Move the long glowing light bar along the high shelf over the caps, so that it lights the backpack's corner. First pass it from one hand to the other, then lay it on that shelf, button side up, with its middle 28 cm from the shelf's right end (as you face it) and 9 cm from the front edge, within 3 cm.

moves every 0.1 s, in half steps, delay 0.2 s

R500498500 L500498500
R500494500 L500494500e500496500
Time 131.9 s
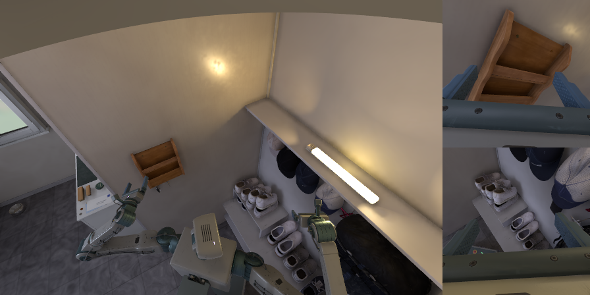C547 R586731358508573568600494495110e587743248 L371722407496507600592460506110e305775335

R500484500e500486500 L500484500e500486500
R500470500e500472500 L500470500e500472502
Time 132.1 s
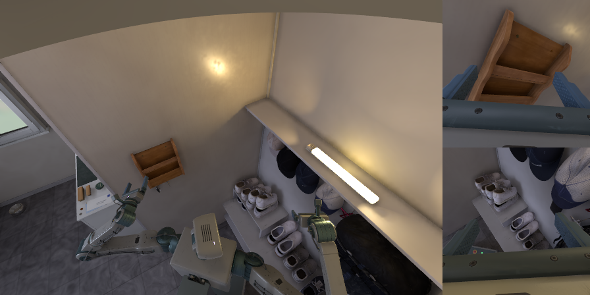C547 R586731358508573568600494495110e587743248 L371722407496507600592460506110e305774335

R500454500e496454499 L500454500e502454490
R500440500e488438497 L500440500e507436467
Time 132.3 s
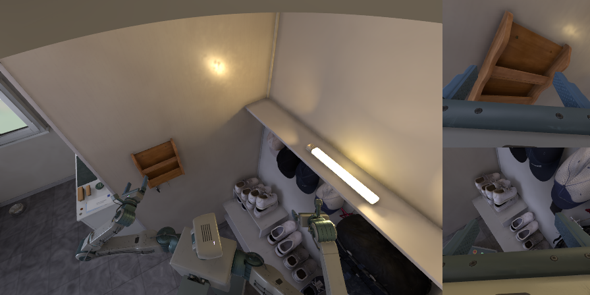C547 R586729358508573568600494495110e587741248 L371720407496507600592460506110e305772335

R500436500e488434497 L500436500e508432465
R498438498e492438498 L500440498e505438478
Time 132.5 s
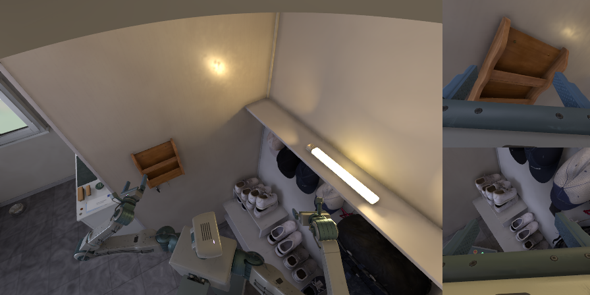C547 R586724358508573568600494495110e586736247 L371716407496507600592460506110e305768333

R498440498e496442499 L500440498e502442490
R500444500e500446500 L500444500e500446498
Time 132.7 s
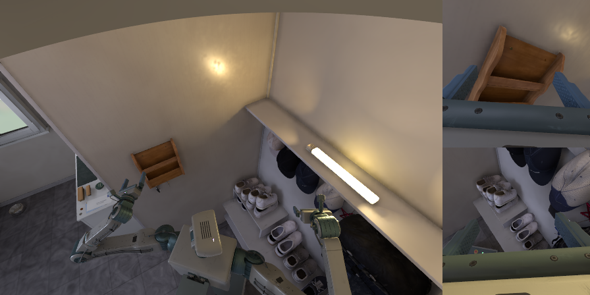C547 R586719358508573568600494495110e585730247 L371710407496507600592460506110e306762330

R500446502e500448500 L500444502e500446498
R500448502e502450500 L500448502e499450506
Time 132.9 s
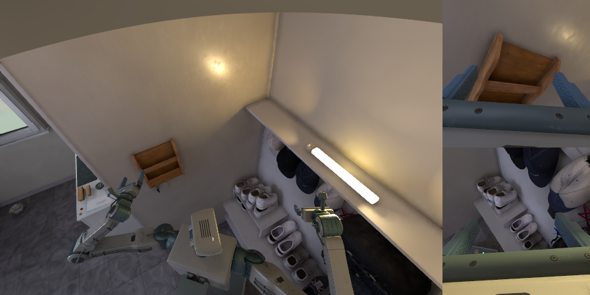C547 R586715358508573568600494495110e585728247 L371707407496507600592460506110e306760330

R500446502e502448500 L500446500e500448502
R500448500e504450501 L500446500e498450508
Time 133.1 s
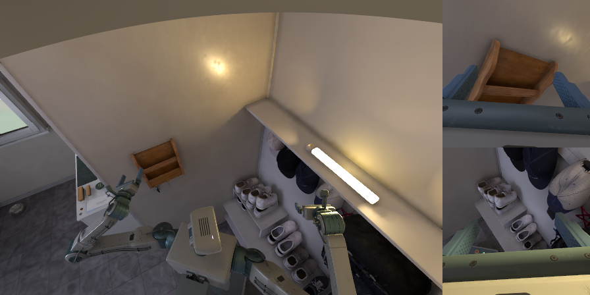C547 R586710358508573568600494495110e585721247 L371701407496507600592460506110e306753329

R500446500e502448500 L500446500e500448502
R500448500e502450500 L500448500e499450506
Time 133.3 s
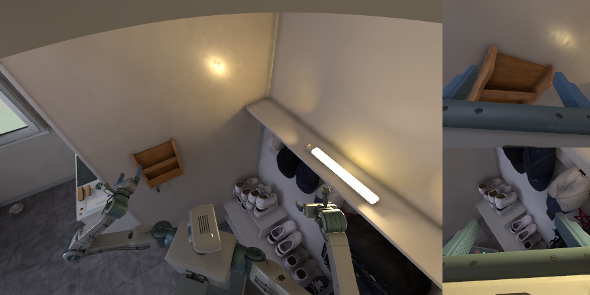C547 R586706358508573568600494495110e585719247 L371698407496507600592460506110e306751330

R500454500e510458502 L500456500e494458525
R500468500e518474504 L500468500e491474543
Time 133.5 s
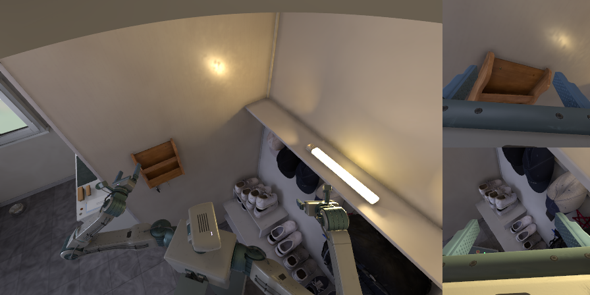C547 R586701358508573568600494495110e585712247 L371692407496507600592460506110e306744330

Le492488537
hold
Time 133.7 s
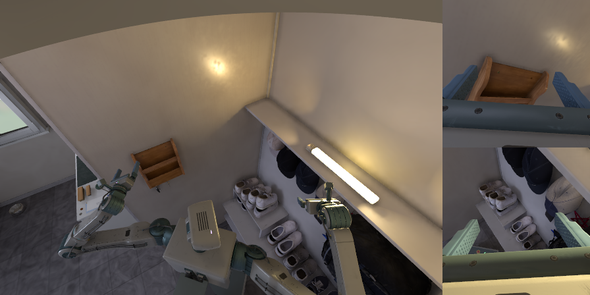C547 R586698358508573568600494495110e586709247 L371689406496507600592460506110e305741333

hold
R500498500
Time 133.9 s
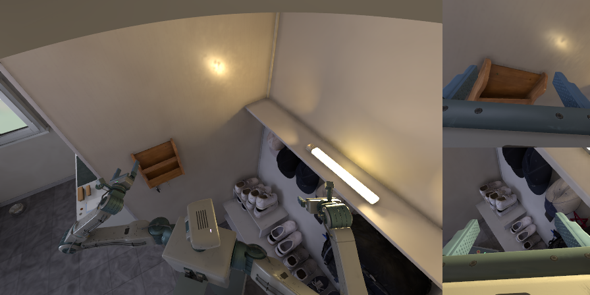C547 R586697358508573568600494495110e587709248 L371689407496507600592460506110e305741335

hold
hold
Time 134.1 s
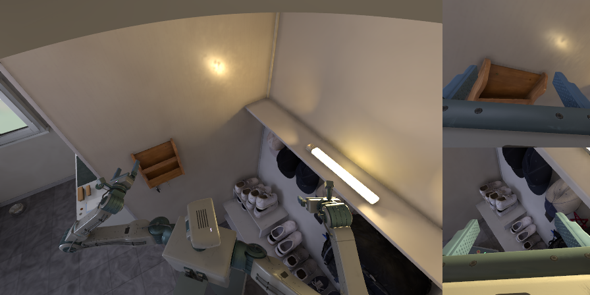C547 R586697358508573568600494495110e587709248 L371689407496507600592460506110e305741336

R521486507496496501460 L497486477507504495465
R546474516489490502460 L494470454514510491500
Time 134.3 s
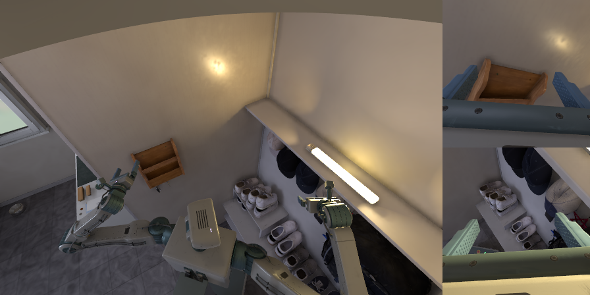C547 R586697358508573568600494495110e587709248 L371689407496507600592460506110e305741336

R576462527485482503460 L490454432524516485500
R595456535483476502500 L486444423528520484500
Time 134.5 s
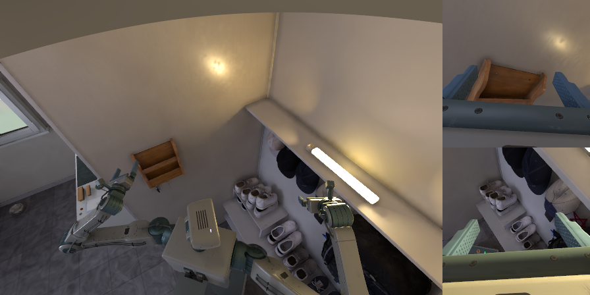C547 R589696359506575566600494497110e587706249 L371687404498504600591458503110e304743336

R610452538487470501500 L485444427530520484500
R619454536492468498466 L485448437528518486500
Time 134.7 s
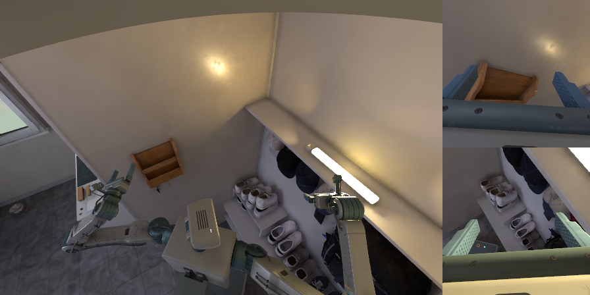C547 R596692361501578563600495504096e586700253 L370682397504496600589454495098e304748339

R623458516500464498500 L488456452523514487500
R624466494507462497500 L490464463519512490500
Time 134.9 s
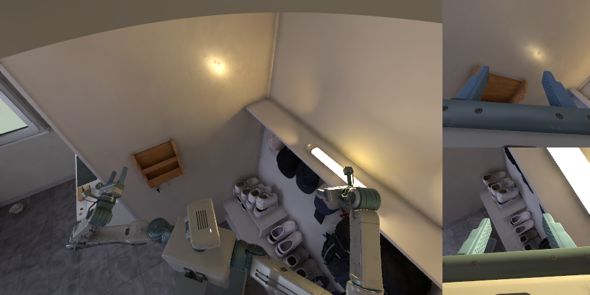C547 R606688364495580560599496513070e587694260 L368678391509487599586451486075e303752345

R615482459515462499500 L495476474
R603496432518464502500 L499486484507504497500
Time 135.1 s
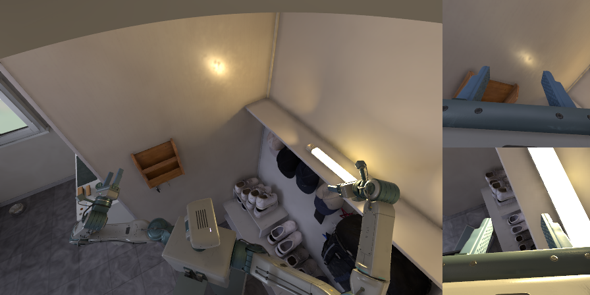C547 R616685365489579560597495524067e589692265 L367675388512481597584449480075e303753349

R592508426516468503500
R582510434514472503500
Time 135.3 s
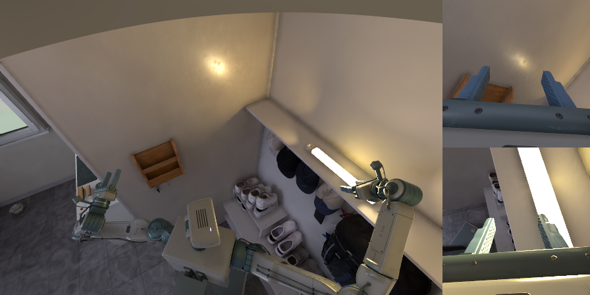C547 R623684363484577561595495532062e591693267 L367674387513479597583449477075e303753352

R569508458508478502500
R552504477506484501500
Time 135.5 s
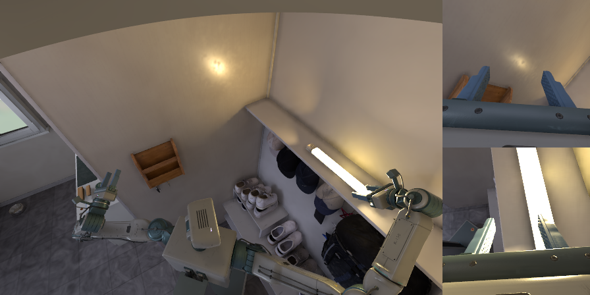C547 R633685355475573563590494542062e597700268 L368673386514478597583449477075e303753353

R528500492502490498500
R511498498
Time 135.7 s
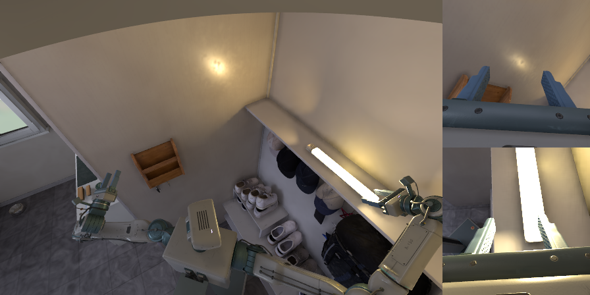C547 R638686352472572564588494546062e598701269 L368673385514478597583449477075e303753353

hold
hold
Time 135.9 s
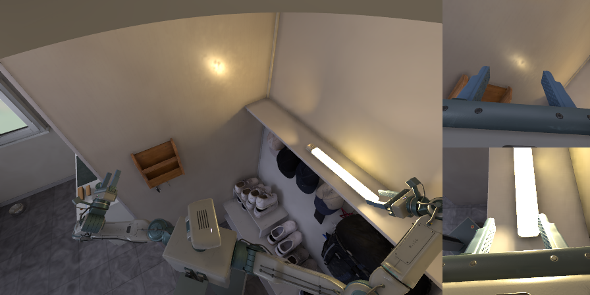C547 R640686352470571563587493549062e599700272 L367674387514478597583449477075e303753353

hold
hold
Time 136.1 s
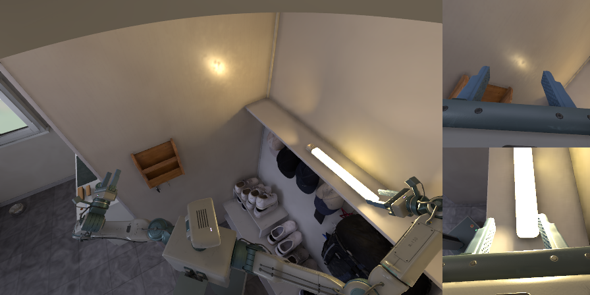C547 R640686352470572563587493549062e599700272 L367674387514478597583449477075e303753353

hold
hold
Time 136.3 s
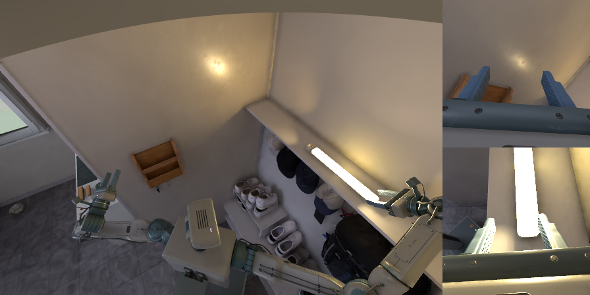C547 R640686352470572563587493549062e599700272 L367674386514478597583449477075e303753353

R498496502 L496498501
L496498499
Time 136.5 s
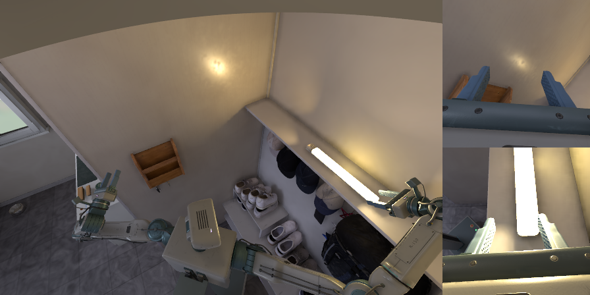C547 R640686351470572563587493549062e599700272 L367673386514478597583449477075e303753353

hold
hold
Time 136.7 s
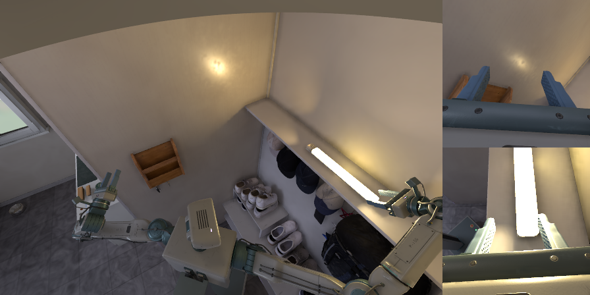C547 R640686352470572563587493549062e599700272 L367673386514478597583449477075e303753353

R498496498
hold
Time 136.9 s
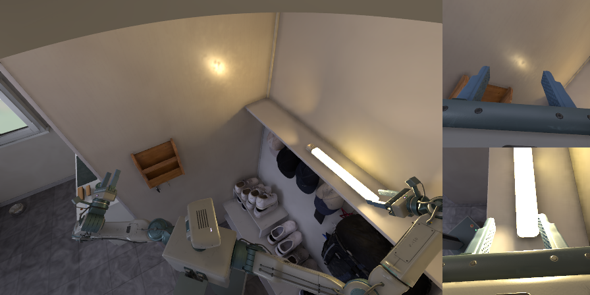C547 R640686352470572563587493549062e599700272 L367673386513478597583449477075e303753352

hold
R498498502 L498498500
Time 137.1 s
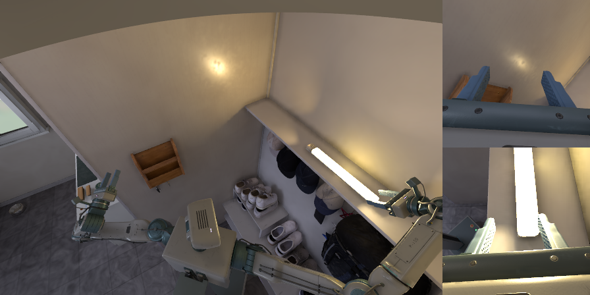C547 R640686351470572563587493549062e599700272 L367673386513478597583449477075e303753352

L495492495502502498500
L492482488509504496500
L489470477516508493500
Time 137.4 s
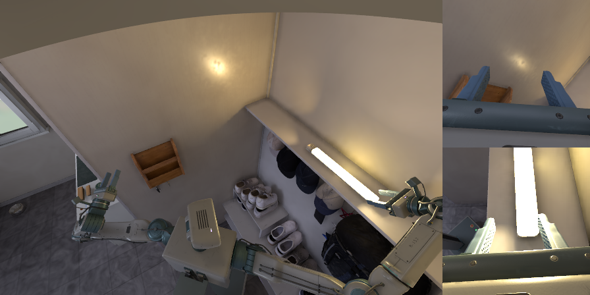C547 R640686352470572563587493549062e599699272 L367673386513478597583449477075e303753351

L485458466523512491500e507492581
L482448459527514487500e513482593
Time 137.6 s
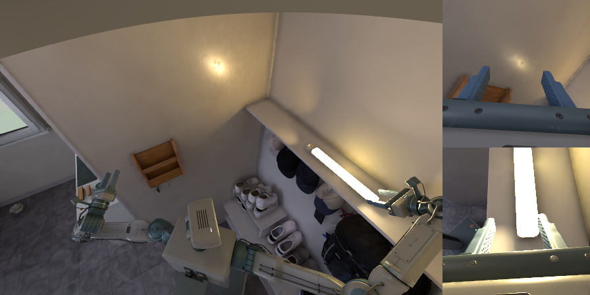C547 R640686352470572563587493549062e599699272 L367672385514477596582448475075e303753352

L480442449530516486500e518470604
L483438439532518484500e528450619
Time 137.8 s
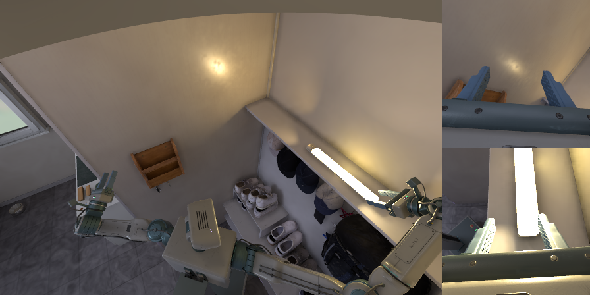C547 R640686351471572563587493549062e599699272 L366669383516471594580448470075e304753360

L484436431534520487500e534436616
L489438430533520489500e539426605
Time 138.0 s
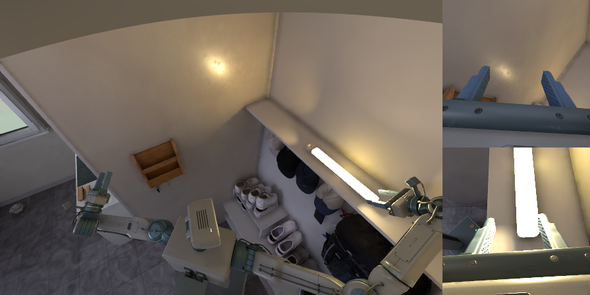C547 R640686352470572563587493549062e599699272 L364664378520460589575448460075e306749373

L491444430531518490500e540422589
L493452437526516491500e537424567
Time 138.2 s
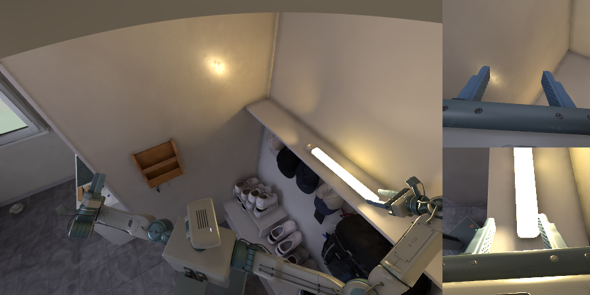C547 R640686352471572563587493549062e599699272 L363660374523453585572449453075e308746378

L495462446520512494500e532434550
L496472460513508497500e525450534
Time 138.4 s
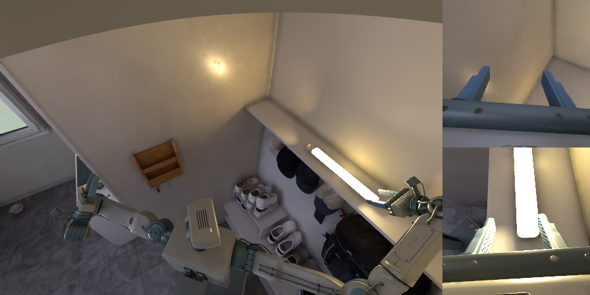C547 R640686352470572563587493549062e599699272 L362654367526443578566452443075e313737389

L497484477509506498500e513472515
L499492487504502499500e507490508
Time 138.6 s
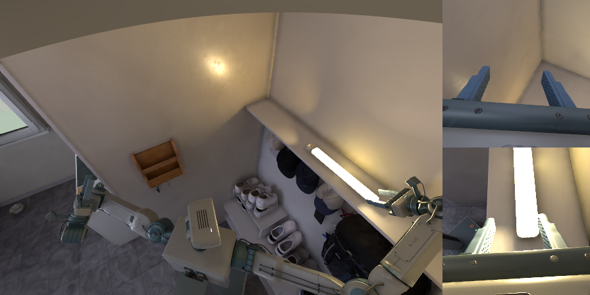C547 R640686352470572563587493549062e599699272 L362651363528439574564454438075e314734391

L497498495e502498502
Le500498500
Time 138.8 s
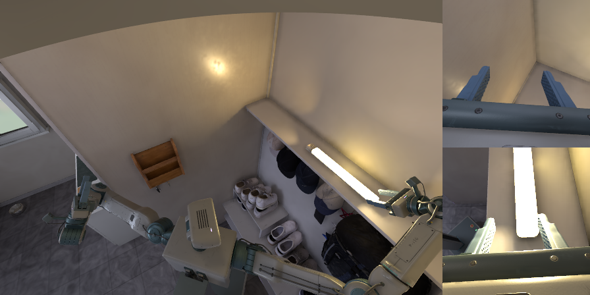C547 R640686352470572563587493549062e599700272 L362650361529437572562456436075e316730393

hold
hold
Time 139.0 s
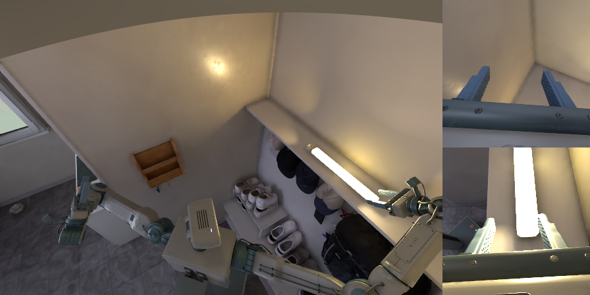C547 R640686352470572563587493549062e599699272 L362650360529436572562456435075e316730393

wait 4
R503508515500502500500 L498480479507504497500
R505518532500504500500 L501460457515510495500
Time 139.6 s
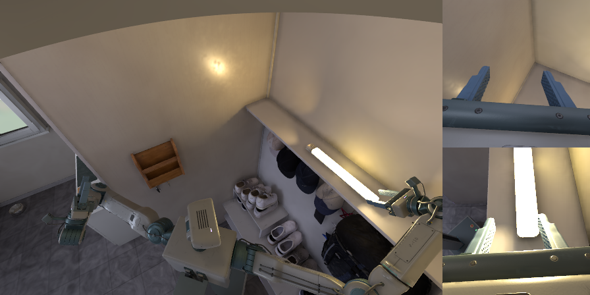C547 R640686352470572563587493549062e599699272 L362650360529436572562456436075e316730393

R508534547500506500500 L511432431526516491500
R510542549 L526412418533520491500
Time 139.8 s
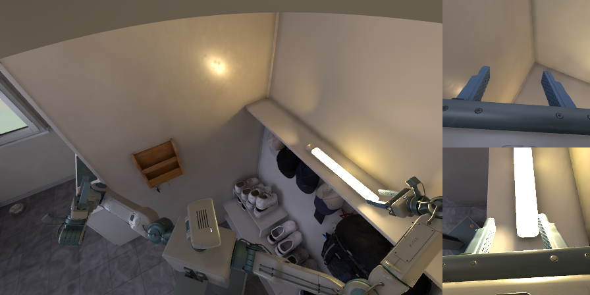C547 R640686353471572563587493548062e599700273 L361648359529435570561457434075e319724396

R506544538 L544396411535522489500
R503538523500502502465 L559390415534522487500
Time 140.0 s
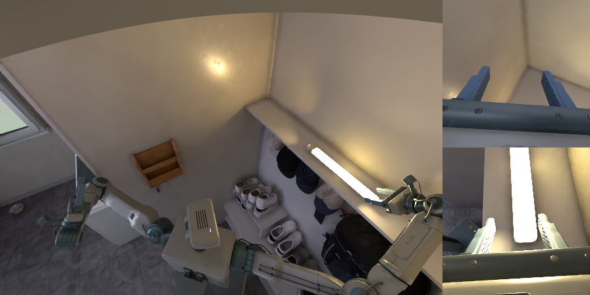C547 R640688356472572564588493547062e600700273 L361645355530431566558459430075e322719398

R500522508 L575388426530520484500
R495508503500500500500 L584390442526518483500
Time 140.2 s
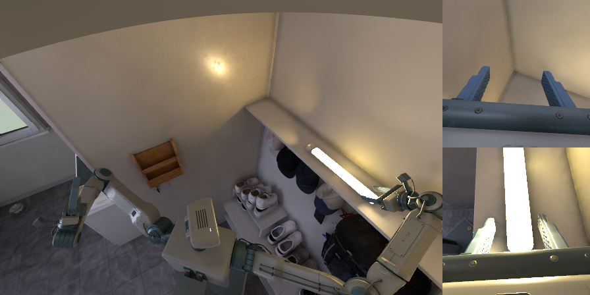C547 R641692360472572564588493547062e601702273 L364637348532424556553465423075e332704402

R489498514500496498500 L590394470521520480500
R478496534503492497500 L591400497515522477500
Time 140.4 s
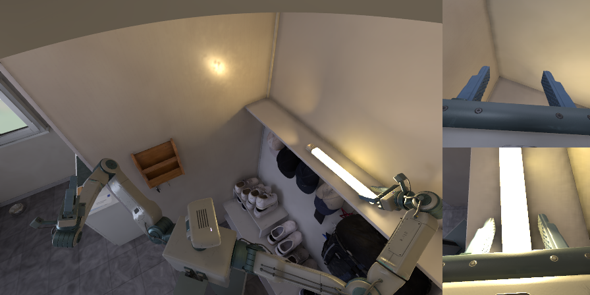C547 R641695362472572564588493546062e603705273 L370627342532418547546470417075e346689404

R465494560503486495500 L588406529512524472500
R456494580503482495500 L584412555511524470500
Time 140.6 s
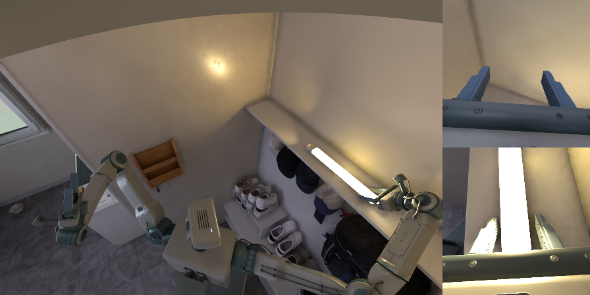C547 R641696362472572564588493547043e603704273 L378618338531414540540474412075e362678405

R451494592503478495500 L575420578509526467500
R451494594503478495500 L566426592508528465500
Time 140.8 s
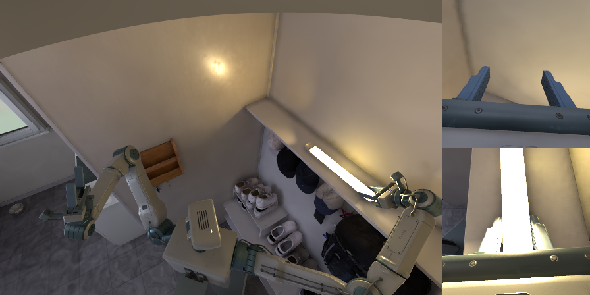C547 R639695367470572563586491550038e601700276 L389608339526409533530475408075e387673412

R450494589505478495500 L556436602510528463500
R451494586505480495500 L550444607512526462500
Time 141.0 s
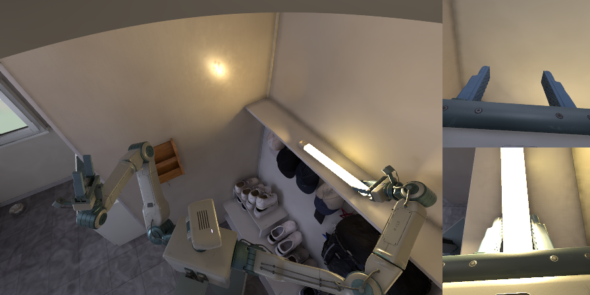C547 R636695373468572562583490554039e600697279 L394603344521407530523475406075e395674415

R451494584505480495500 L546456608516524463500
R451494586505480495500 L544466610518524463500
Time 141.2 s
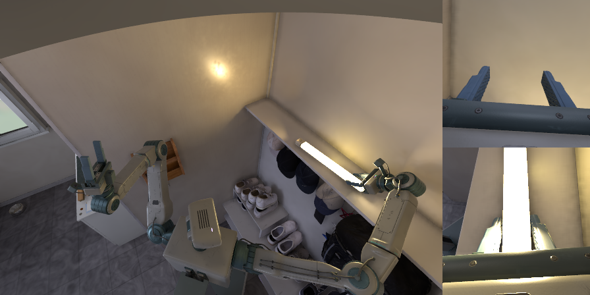C547 R631695383465572560578488561041e598689286 L401596356512404526510475404075e414683424

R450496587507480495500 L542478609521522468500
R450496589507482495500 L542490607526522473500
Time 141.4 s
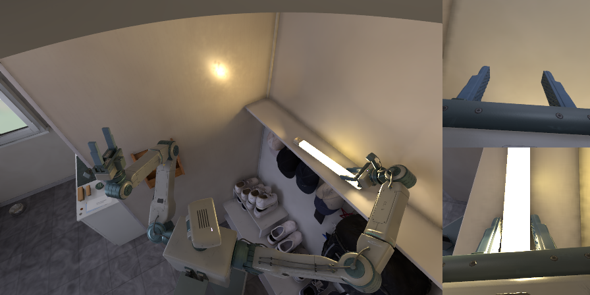C547 R627695390462572559574486565042e595685292 L405592365503402521500479402075e425692430

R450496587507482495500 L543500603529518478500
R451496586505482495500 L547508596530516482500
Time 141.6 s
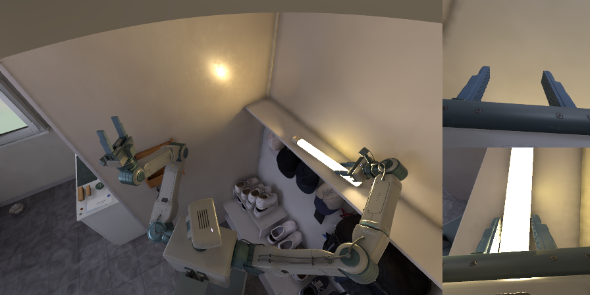C547 R624695398460571558570484569043e593681298 L409590374495401515492485401075e433702434

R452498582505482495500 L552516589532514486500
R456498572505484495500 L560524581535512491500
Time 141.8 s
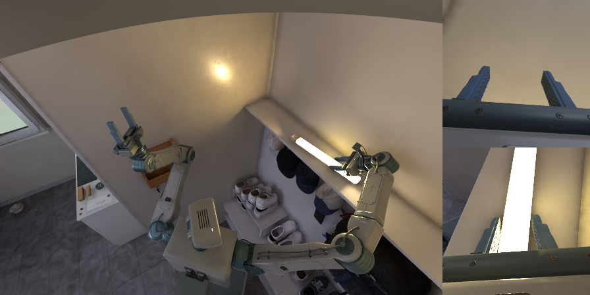C547 R620695405458571557567482572038e591677304 L413590383489401507486494401075e439713438

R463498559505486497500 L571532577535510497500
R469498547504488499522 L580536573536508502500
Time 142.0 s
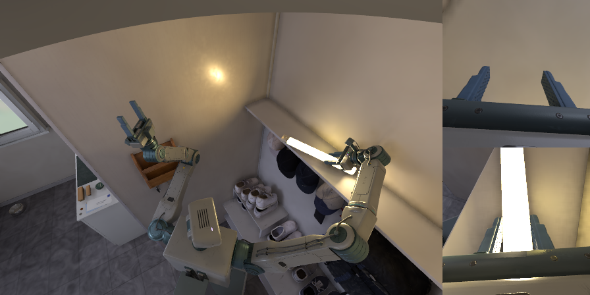C547 R617695411456571555563480575038e590676308 L417591389486401501483501401075e441717439

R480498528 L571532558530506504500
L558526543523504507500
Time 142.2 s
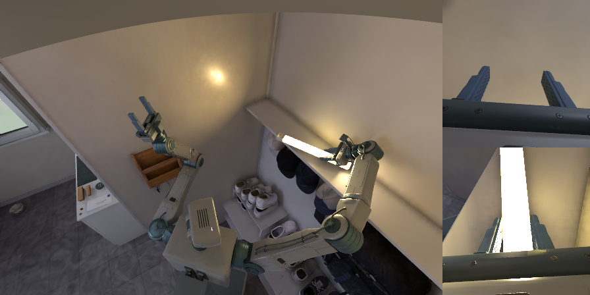C547 R614695417455571554559479578038e588674313 L423594396485402491480512403075e446727440

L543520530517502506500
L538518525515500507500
